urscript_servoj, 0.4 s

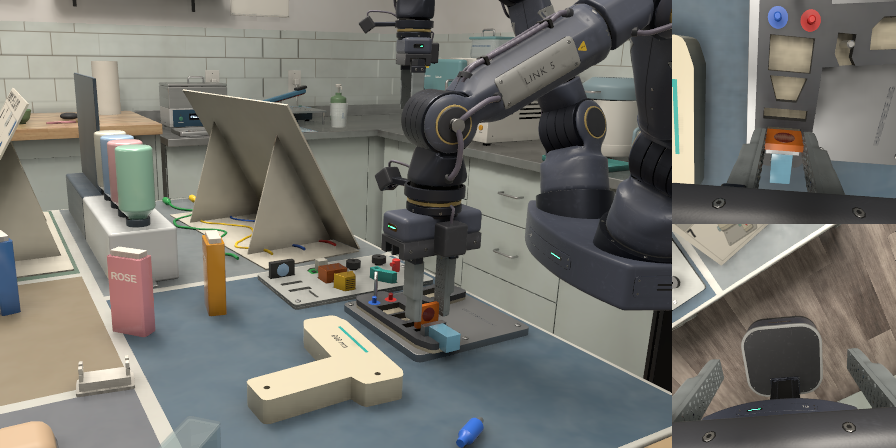R joints -29 27 6 80 -19 85 38, 444 -42 1102, 0 0 -100, 0 -100 0, 110. L joints 30 35 7 78 -26 61 -78, 497 452 900, 0 0 -100, -90 -43 0, 31. Torso joints 494. Base. Camera 652 1169 1195, -6 -96 -26, -100 5 2
servoj([-0.4988, 0.4797, 0.1057, 1.3895, -0.3379, 1.4847, 0.6627]) # right
rq_move(0) # right
servoj([0.5244, 0.6089, 0.1249, 1.3533, -0.4467, 1.0717, -1.3616]) # left
rq_move(183) # left
set_torso([0.494])
set_base([0.000, 0.000, 0.0000])

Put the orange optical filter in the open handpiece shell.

servoj([-0.4984, 0.4833, 0.1055, 1.3850, -0.3379, 1.4863, 0.6617]) # right
servoj([0.5286, 0.6317, 0.1201, 1.3542, -0.4512, 1.0486, -1.3590]) # left
rq_move(255) # left
set_base([0.000, 0.000, -0.0004])
